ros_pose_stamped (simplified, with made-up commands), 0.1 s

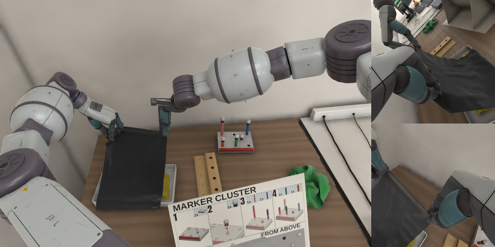R 779 189 242, -11 26 -96, 99 3 -10, 0, tips 19 47 154, 26 61 154, 6 59 154. L 820 389 240, 13 -4 -99, 30 95 0, 0, tips 17 -51 153, 33 -61 155, 7 -67 157. Base. Camera 28 240 931, 73 -14 -66, -24 -97 -6
right_pose: {position: {x: 0.7790, y: 0.1886, z: 0.2425}, orientation: {x: -0.694, y: -0.706, z: -0.054, w: 0.130}}
right_gripper: {position: 0.0000}
right_thumb: {thumb_x: 0.0187, thumb_y: 0.0473, thumb_z: 0.1540}
right_index: {index_x: 0.0259, index_y: 0.0614, index_z: 0.1542}
right_middle: {middle_x: 0.0062, middle_y: 0.0594, middle_z: 0.1539}
left_pose: {position: {x: 0.8199, y: 0.3892, z: 0.2396}, orientation: {x: 0.154, y: 0.986, z: -0.009, w: 0.070}}
left_gripper: {position: 0.0000}
left_thumb: {thumb_x: 0.0175, thumb_y: -0.0512, thumb_z: 0.1530}
left_index: {index_x: 0.0328, index_y: -0.0614, index_z: 0.1547}
left_middle: {middle_x: 0.0065, middle_y: -0.0667, middle_z: 0.1566}
base: {forward: 0.0000, left: 0.0000, turn_left: 0.000}

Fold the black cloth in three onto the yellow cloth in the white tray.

right_pose: {position: {x: 0.7846, y: 0.1840, z: 0.2415}, orientation: {x: -0.695, y: -0.706, z: -0.053, w: 0.130}}
right_thumb: {thumb_x: 0.0240, thumb_y: 0.0748, thumb_z: 0.1435}
right_index: {index_x: 0.0289, index_y: 0.0444, index_z: 0.1467}
right_middle: {middle_x: 0.0070, middle_y: 0.0526, middle_z: 0.1499}
left_pose: {position: {x: 0.8202, y: 0.3883, z: 0.2386}, orientation: {x: 0.151, y: 0.986, z: -0.008, w: 0.069}}
left_thumb: {thumb_x: 0.0240, thumb_y: -0.0748, thumb_z: 0.1436}
left_index: {index_x: 0.0287, index_y: -0.0459, index_z: 0.1481}
left_middle: {middle_x: 0.0068, middle_y: -0.0544, middle_z: 0.1506}
